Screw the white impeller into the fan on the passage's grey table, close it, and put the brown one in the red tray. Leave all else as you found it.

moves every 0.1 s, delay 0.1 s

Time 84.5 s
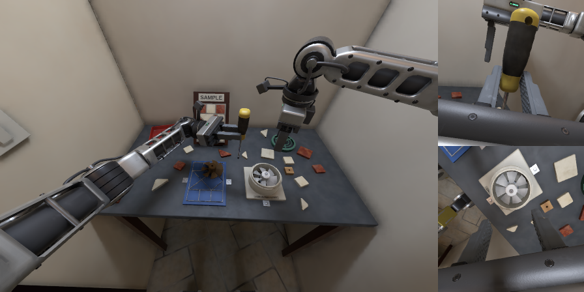C545 R544574327499600500541501591056e605526287 L521572334589478461459500409027e438573292 E500545

L543515489
L538511489
L533506488
L530502488
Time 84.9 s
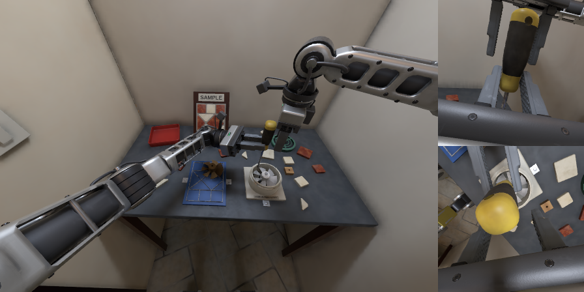C545 R544574327499600500541501591056e605526287 L538578329589478461460500409027e451574291 E500545

L522500490
L511500495
hold
hold
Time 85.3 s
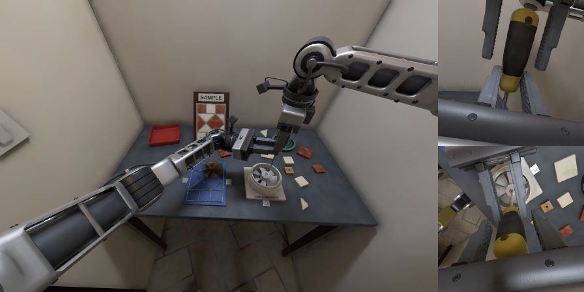C545 R544574327499600500541501591056e605526287 L546578326589478461460500408027e456575290 E500545

R500500500500500500460
R500500500500500500460
R500500500500500500460
R500500500500500500490
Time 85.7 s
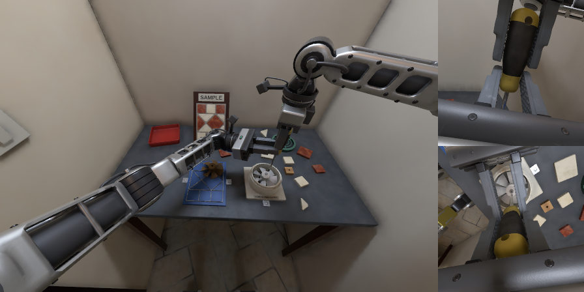C545 R544574327499600500541501591033e605526287 L546579326589478461460500408027e456575290 E500545

R500500500500500500490 L500500500500500500533
R500500500500500500490
hold
hold
L490500504
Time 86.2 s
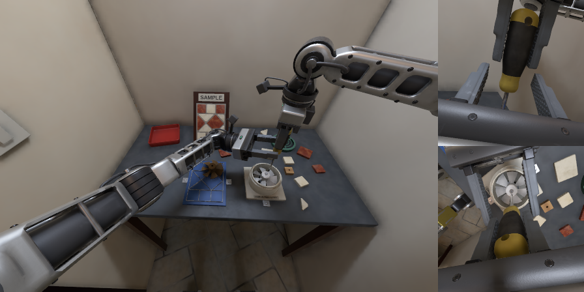C545 R544574327499600500541501591033e605526287 L546579326589478461460500408060e456575290 E500545

L473501512
L460505518502500503500
L458510519504500508500
L459514518505501512500
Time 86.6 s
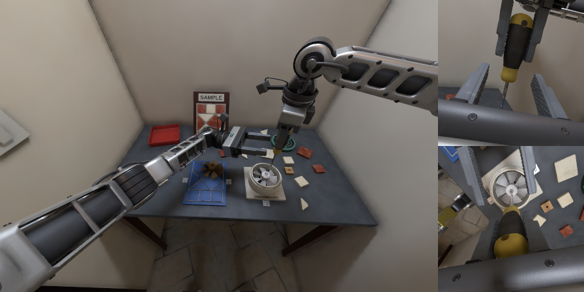C545 R544574327499600500541501591033e605526287 L536580330590480461460500408060e451574292 E500545

L459518518506501513500
L468515514505500511500
L485507507
L497502501
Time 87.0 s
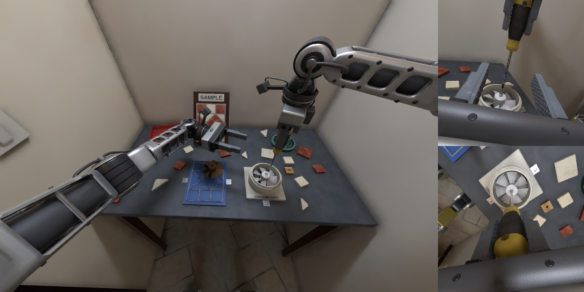C545 R544574327499600500541501591033e605526287 L520586338591499460460500408060e443569295 E500545

hold
hold
R500501500501479501500
R500502500501459502500
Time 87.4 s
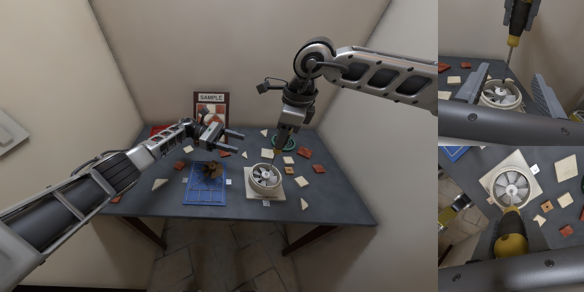C545 R544574327499600500541501591033e605526287 L519586338591500460460500409060e442569295 E500545

R500503500500451502500
R500502500500450501500
R500502500500449500500e499501501
R500503499500453500500
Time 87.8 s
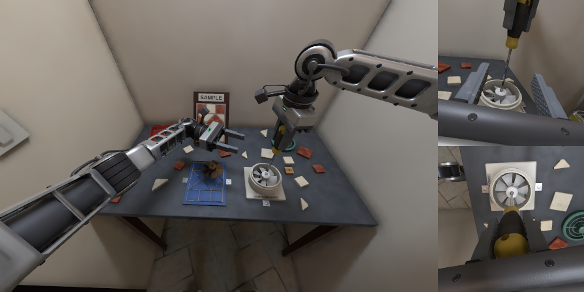C545 R544575327497600499476500597033e605528287 L519586338591500460460500409060e442569295 E500545

R500505499500470500500
R500506500
R500506500
R500506500500504500500
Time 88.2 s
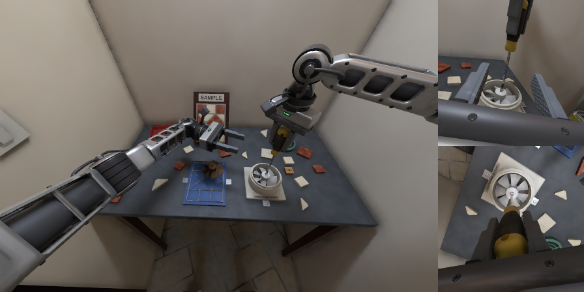C545 R544578327498600498436500577033e605529287 L519586338591500460460500409060e443569295 E500545

R500504500500522500500
R500503501500542500500 L500500500
R500502501500553500500e502497498
R500502501500555500500
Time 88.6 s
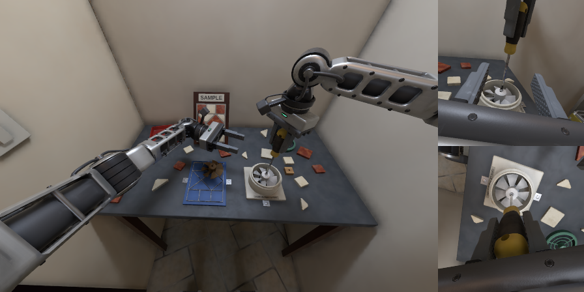C545 R544579327497600498462500593033e605530287 L519586338591500460460500409060e443569295 E500545

R500502500500555500500
R501502501500555500500
R501502501500556500500
R501502501501556500500
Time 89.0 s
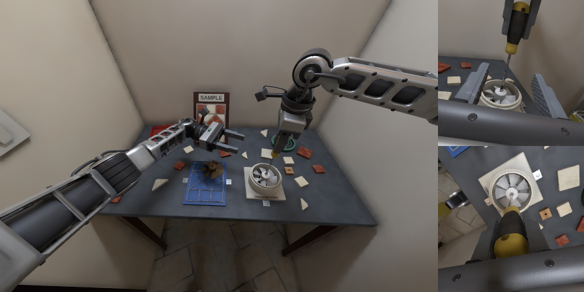C545 R544579327497600501539501592033e606529287 L519587338591500460460500409060e443569295 E500545

R501502500501555500500e502497498
R501502501501555500500
R501502501500556500500
R501502501500556500500
